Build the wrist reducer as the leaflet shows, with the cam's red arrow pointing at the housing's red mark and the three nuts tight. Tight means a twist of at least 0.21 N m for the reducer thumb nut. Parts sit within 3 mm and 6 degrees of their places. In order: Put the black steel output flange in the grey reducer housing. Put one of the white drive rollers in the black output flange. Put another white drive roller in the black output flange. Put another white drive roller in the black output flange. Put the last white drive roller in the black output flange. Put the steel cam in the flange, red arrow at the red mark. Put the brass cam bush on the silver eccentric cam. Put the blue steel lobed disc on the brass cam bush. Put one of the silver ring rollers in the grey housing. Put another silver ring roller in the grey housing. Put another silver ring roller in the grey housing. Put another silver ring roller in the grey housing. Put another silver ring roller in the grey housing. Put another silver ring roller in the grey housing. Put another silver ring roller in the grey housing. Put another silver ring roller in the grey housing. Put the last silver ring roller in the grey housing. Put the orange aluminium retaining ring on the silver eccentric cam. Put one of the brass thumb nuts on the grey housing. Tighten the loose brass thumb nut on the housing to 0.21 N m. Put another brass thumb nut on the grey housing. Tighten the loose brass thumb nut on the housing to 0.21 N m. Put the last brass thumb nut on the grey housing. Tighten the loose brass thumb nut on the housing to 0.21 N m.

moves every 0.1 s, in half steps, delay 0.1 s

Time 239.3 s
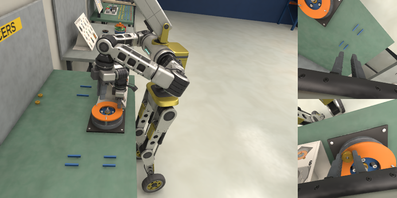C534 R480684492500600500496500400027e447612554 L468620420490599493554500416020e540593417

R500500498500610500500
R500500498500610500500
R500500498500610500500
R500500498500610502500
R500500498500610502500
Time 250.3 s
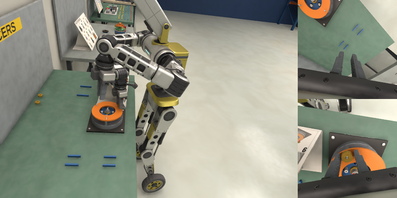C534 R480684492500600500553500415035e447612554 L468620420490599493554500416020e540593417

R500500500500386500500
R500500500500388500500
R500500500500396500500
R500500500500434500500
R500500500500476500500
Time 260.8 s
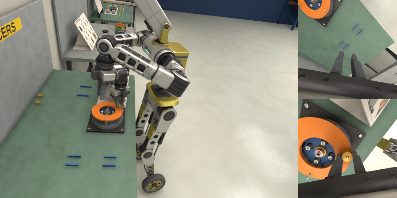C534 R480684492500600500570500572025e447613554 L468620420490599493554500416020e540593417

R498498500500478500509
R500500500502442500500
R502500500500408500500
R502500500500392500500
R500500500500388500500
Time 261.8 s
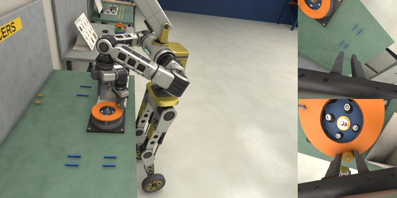C534 R480684492500600500430500571034e447612554 L468620420490599493554500416020e540593417

R500500500500386500500
R500500500498386500500
R500500500498388500500
R500500500500388500500
R500500500500388500500
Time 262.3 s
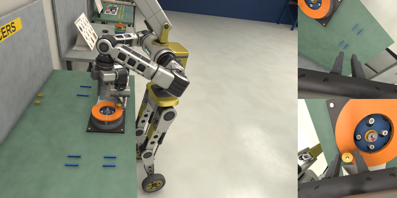C534 R480684492500600500403500475034e447612554 L468620420490599493554500416020e540593417

R500500500500388500500
R500500500500388500500
R500500500500388500500
R500500500500388500500
R500500500500388500500
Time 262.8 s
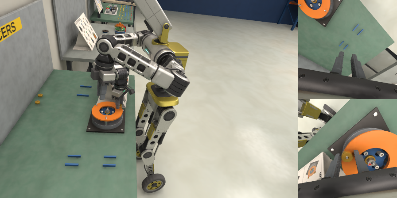C534 R480684492500600500473500404034e447612554 L468620420490599493554500416020e540593417

R500500500500388500500
R500500500500388500500
R500500500500386500500
R500500500500386500500
R500500500500388500500
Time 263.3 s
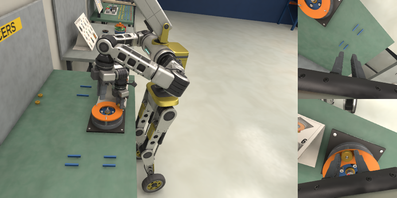C534 R480684492500600500570500428034e447612554 L468620420490599493554500416020e540593417

R500500500500388500500
R500500500500396500500
R500500500500434500500
hold
R500500500500496500500
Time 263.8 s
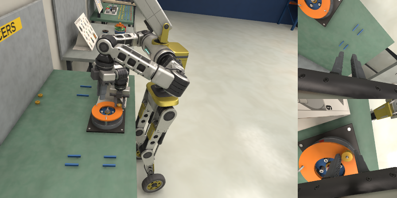C534 R480684492500600500600500501034e447612554 L468620420490599493554500416020e540593417

hold
hold
R500500500500508500481
R500500500500522500500
R500500500500558500500
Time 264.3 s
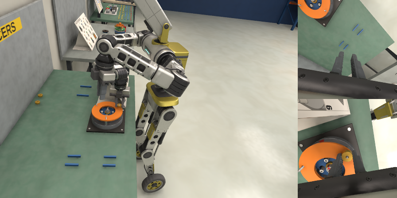C534 R480684492500600500600500498025e447612554 L468620420490599493554500416020e540593417

R500500500500592500500
R500500500502610500500
R500500500502612500500
R502500500500612500500
R502498500500612500500
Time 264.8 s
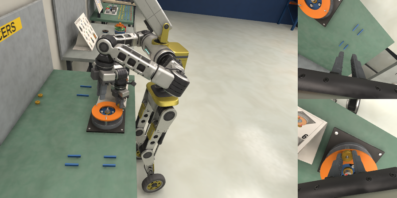C534 R480684492500600500562500421025e447612554 L468620420490599493554500416020e540593417

R502498500500612500500
R502498498500612500500e503494494
R502498498500614500500
R502498498500614500500
R502498498500612500500
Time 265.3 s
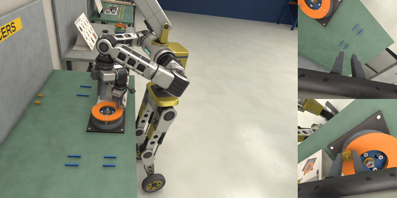C534 R480684492500600500463500407025e447612554 L468620420490599493554500416020e540593417

R502498498500612500500
R503498496500612500500
R501498496500612500500
R501498496500612500500
R501498496500614500500
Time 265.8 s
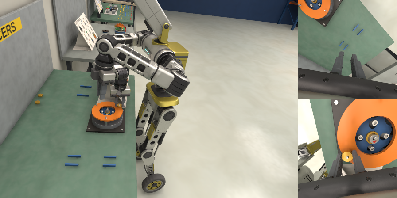C534 R480684493500600500401500485025e447612554 L468620420490599493554500416020e540593417

R501498496500614500500
R501498496500612500500
R499498496500612500500
R499498496500614500500
R498498498500614502500
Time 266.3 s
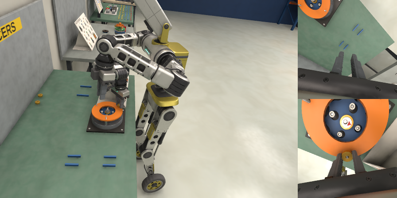C534 R480684492500600500437500578025e447612554 L468620420490599493554500416020e540593417

R498498498500614502500
R498498498500614500500
R498498498500614500500e500496500
R500498498500616500500
R498498498502608500500
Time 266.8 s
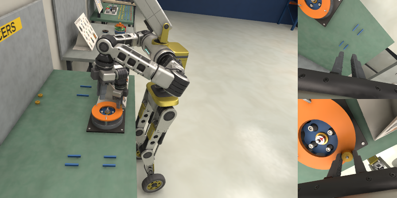C534 R480684492500600500535500594027e447613554 L468620420490599493554500416020e540593417

R500500498500568500500
hold
R498500500500506500500
hold
R498500500500502500510
R498500500500502500508
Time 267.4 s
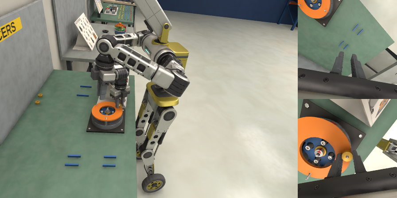C534 R480684492500600500569500572027e447612554 L468620420490599493554500416020e540593417

hold
hold
R502496500
R502478500
R500456500
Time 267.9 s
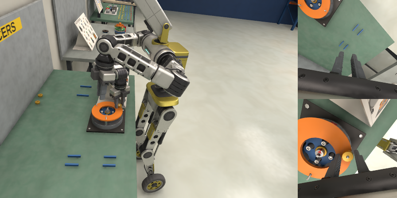C534 R480684492500600500570500572035e447612554 L468620420490599494554500416020e540593417

R500440500
R500430500
R500436500
R500448500
R500472500
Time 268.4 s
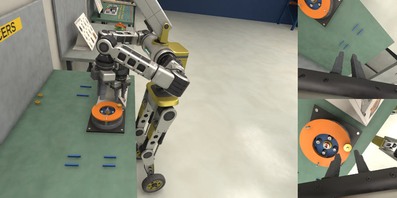C534 R480669492500600500570500572035e446604556 L468620420490599493554500416020e540593417

hold
R500500500
hold
B499500501
B494500510
B485500526
R504498499 L506498499 B476499544
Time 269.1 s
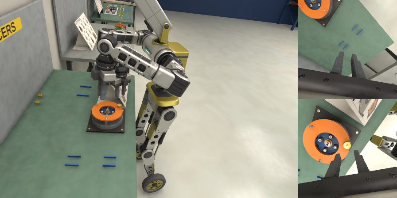C534 R481665492500600500569500572035e447602555 L470620420490599493554500416020e542593417

B468498557
B464498563
R502500501 L502500501 B464498563
B469498556
B476499544
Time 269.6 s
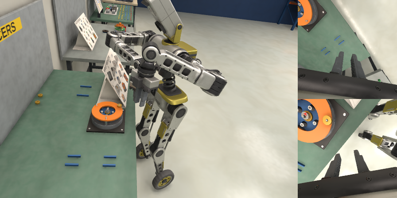C534 R509665488500600500553500585035e462602543 L513620415491599492570500429020e583593427

R496500500 B486500526
L494500499 B496500512
R494502499 L491502500 B505500514
R496502500 L496502500 B511500529
B515500546
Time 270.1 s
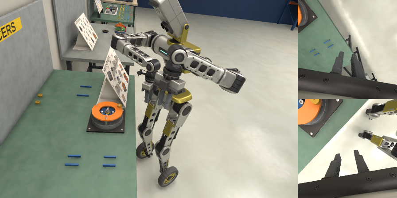C534 R521665487500600500544500590035e469602537 L532620415492599491577500437020e601593434

R504500497 B518501559
R503500499 L503500499 B520501566
B520501566
B518501559
B515501547
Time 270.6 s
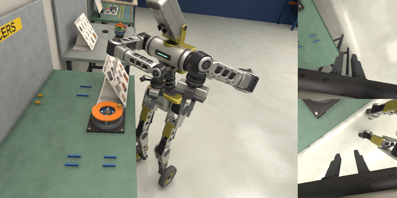C534 R529665473500600500524500597035e468602512 L556620405495599489589500454020e619593440

B510501532
L497498500 B504500515
R499498501 L496498501
hold
hold
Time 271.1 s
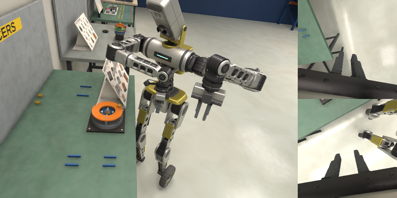C534 R535665468500600500514500599035e470602499 L568620403496599489593500464020e627593443

hold
hold
L500500500
hold
hold
R479500507501490499509
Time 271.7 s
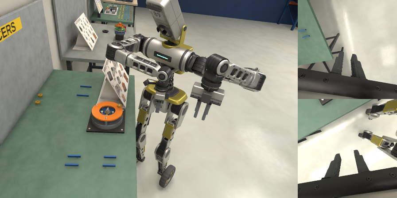C534 R534665468500600500514500599035e470602500 L567620403496599489593500464020e627593443

R456500515501478496500
R439500521501468496500
R432500522501464496500
R430500523503464494500
R430500523503464494500
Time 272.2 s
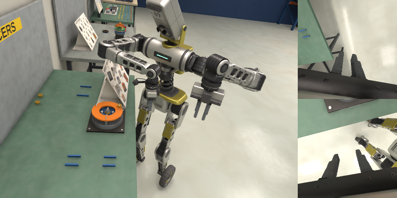C534 R521665472503600502489499599044e458603506 L567620403496599489593500464020e627593443

R429500525503462494500
R429500525503462494500
R428500523503462494500
R428500523503464494500
R428502523501464496500
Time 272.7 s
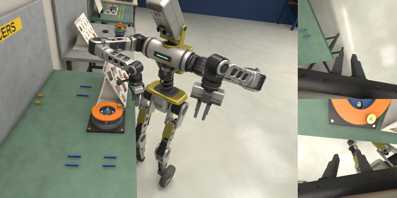C534 R501665479508600506456498590044e442606519 L567620403496599489593500464020e627593443

R429502525501462496500
R429504525503462494500
R430508523503462494500
R429510522504464496500
R428512523506464500500
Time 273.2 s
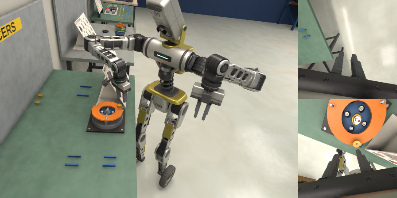C534 R482666485510599511428500569044e432608534 L567620403496599489593500464020e627593443

R429516525506462500500
R429518525506462500500
R429520525507462499500
R429520525507462499500
R429522522506464500500
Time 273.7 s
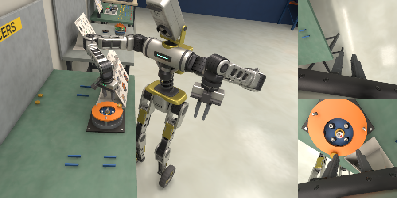C534 R463670492506598519408498540044e427611544 L567620403496599489593500464020e627593443

R429522522506464500500
R428522523506462500500
R429522525506462500500e494496523
R428522523506462500500
R426520522506462500500
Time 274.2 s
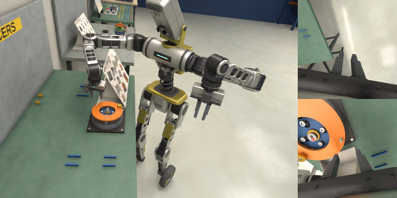C534 R444677498499597526400497507044e425612552 L567620403496599489593500464020e627593443

R429522522506462500500
R429522522506464500500
R429520522506464500500
R428520523506462500500
R429520522506462500500
